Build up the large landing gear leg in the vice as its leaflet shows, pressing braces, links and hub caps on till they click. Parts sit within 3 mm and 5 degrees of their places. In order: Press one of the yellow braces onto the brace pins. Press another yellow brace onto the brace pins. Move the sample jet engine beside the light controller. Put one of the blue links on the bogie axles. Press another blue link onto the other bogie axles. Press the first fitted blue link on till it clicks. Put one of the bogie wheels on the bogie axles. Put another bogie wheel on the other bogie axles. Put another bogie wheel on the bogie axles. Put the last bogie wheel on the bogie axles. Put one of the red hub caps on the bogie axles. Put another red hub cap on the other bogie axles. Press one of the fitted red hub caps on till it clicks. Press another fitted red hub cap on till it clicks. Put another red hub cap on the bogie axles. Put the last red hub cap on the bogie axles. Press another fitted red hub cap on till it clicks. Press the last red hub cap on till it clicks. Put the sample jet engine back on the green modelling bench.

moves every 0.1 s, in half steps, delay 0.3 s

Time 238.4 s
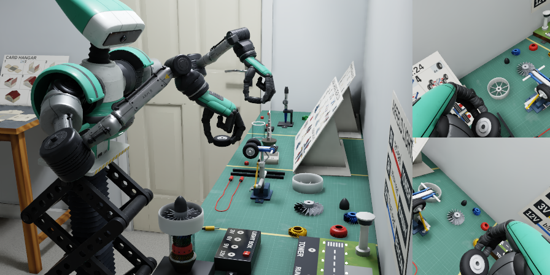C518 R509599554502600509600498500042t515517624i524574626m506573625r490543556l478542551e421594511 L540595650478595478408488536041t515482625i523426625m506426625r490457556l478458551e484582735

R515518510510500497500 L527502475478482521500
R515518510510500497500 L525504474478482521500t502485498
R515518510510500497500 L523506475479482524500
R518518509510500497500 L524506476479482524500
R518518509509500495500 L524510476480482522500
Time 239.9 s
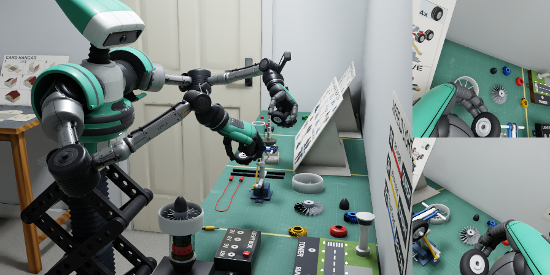C518 R523614563509593535600491499042t515517624i524574626m506573625r490543556l478542551e422605515 L556608630459539418420441512041t514482625i523427625m506426625r490457556l478458551e491595723

R515518510508500496500 L490542474479484524500
R515518510508500496500 L487526465480484522500
R515520510510500497500 L486512456480484522500
R517518508510502497500 L485506458481484521500
R511510506 L491502473489490514500
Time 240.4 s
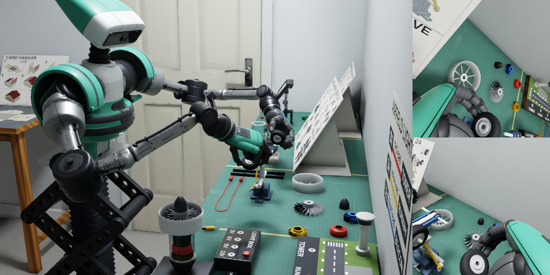C518 R528619566511589543599488499042t515517624i524574626m506573625r490543556l478542551e424609517 L554622625467512406433427514041t514482625i523427625m506426625r490457556l478458551e486605725

R503502502501500498500
hold
L499500502
hold
hold
